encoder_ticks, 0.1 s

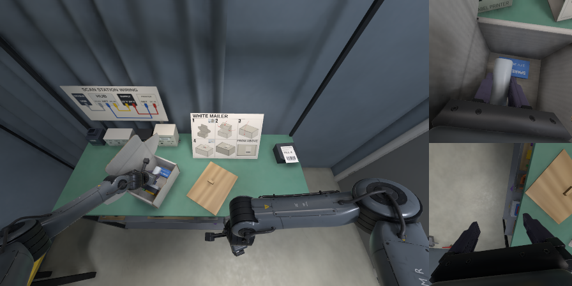R joints 78 17 -112 117 -70 -22 -108, 291 -45 212, 1 4 -100, 89 45 3, 94. L joints 27 52 -60 72 -21 -21 -116, 535 415 61, 51 -1 -86, -22 -97 -12, 35. Torso joints 670. Base. Camera 230 12 941, 55 9 -83, 17 -99 0
2940,2239,776,3384,1248,1795,816,94,2355,2636,1363,2869,1810,1808,733,35,670,0,0,2048

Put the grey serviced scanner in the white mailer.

2940,2239,777,3384,1248,1795,815,94,2355,2619,1357,2841,1820,1818,723,0,670,0,0,2048
